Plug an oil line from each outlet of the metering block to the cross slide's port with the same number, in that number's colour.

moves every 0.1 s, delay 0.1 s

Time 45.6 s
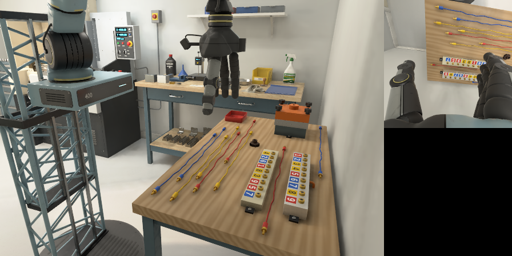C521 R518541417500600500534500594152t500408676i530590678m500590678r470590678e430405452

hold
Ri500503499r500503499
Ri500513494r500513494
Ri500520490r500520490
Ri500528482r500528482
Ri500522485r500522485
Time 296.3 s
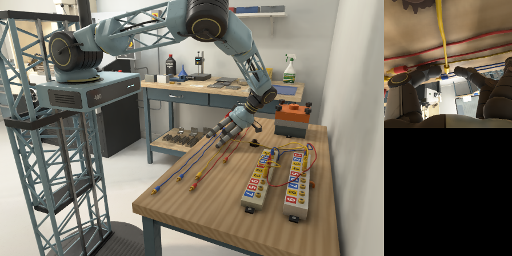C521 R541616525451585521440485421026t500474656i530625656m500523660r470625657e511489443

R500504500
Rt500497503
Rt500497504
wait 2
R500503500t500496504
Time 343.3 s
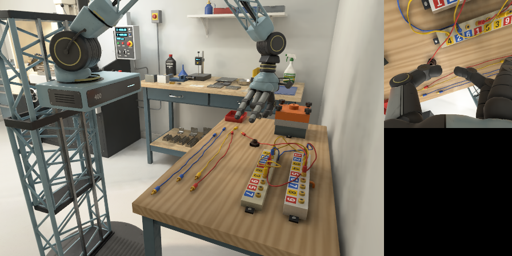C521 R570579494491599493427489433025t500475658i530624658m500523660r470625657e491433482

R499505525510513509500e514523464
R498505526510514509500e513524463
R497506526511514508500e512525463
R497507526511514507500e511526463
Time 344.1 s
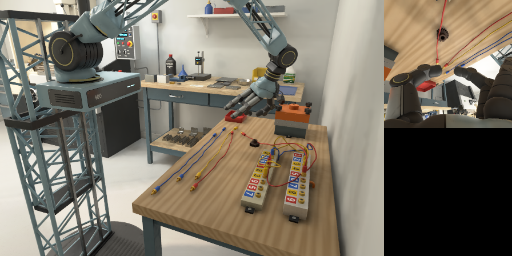C521 R567585518474592529408485464025t500475658i530624658m500523660r470625657e501455454

R495514533511513504500e507535468
R496516530510511503500e507538469
R497516524508508502500e506536474
R498516516505505501500e505531480
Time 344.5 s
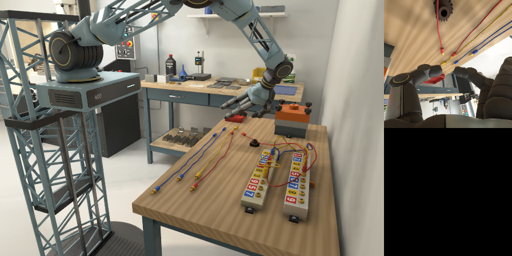C521 R565590530475586543404484476025t500475658i530624658m500523660r470625657e504466445

R499513509503503500500e503524485
R499506504e501515489
Re500508493
hold
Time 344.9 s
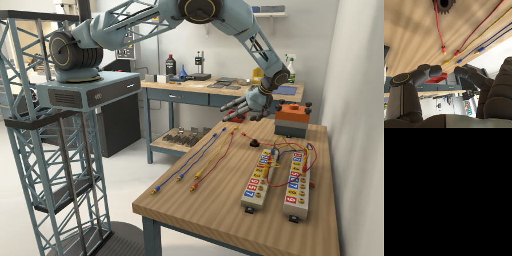C521 R565595534476585547404484479025t500475658i530624658m500523660r470625657e506477438

hold
hold
R499506502500499500500e502512496
R499513504e504523493
R499517506500498500500e505528493
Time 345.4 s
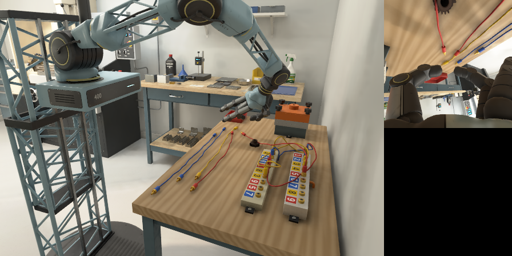C521 R565596534476585547404484479025t500475658i530624658m500523660r470625657e506479437

R499518507500497500500e505528495
R498520509501497500500e506530497
R498522510501497499500e506529499
R498521510500497499500e506524503
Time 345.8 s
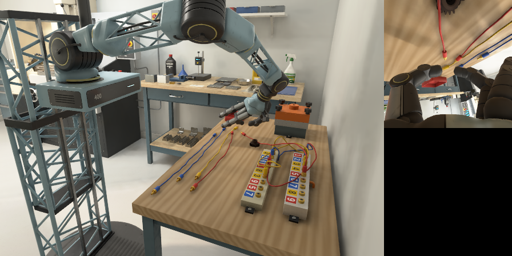C521 R564604537473584546405484475025t500475658i530624658m500523660r470625657e508492435

R497519509
R498517506500499500500
R499515503
R499513501
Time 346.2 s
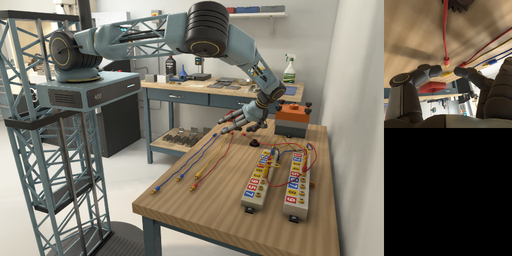C521 R563613541472584546405484472025t500475658i530624658m500523660r470625657e511501437

R500510500
R500507499
R500507499
hold
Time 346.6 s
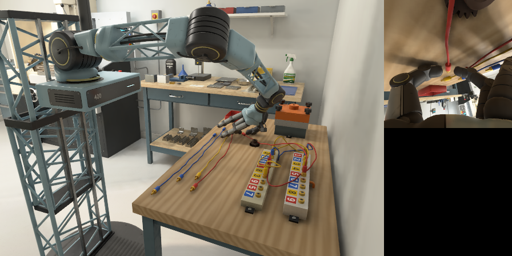C521 R564616542473585546405485471023t500477656i530624658m500523660r470625657e511503437

Rt500498503
Rt500497503
Rt500496504
hold
R498502496t500496505
R498500495t500495505
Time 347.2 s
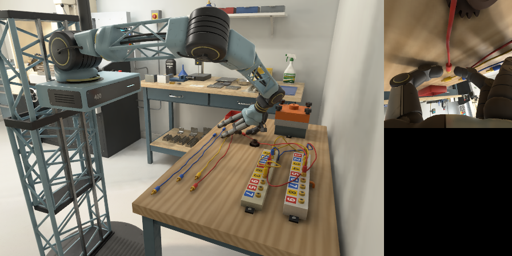C521 R564616542473585546405486471023t500477656i530624658m500523660r470625657e511503437

R499501495
R499503495
R500505496
R500508497
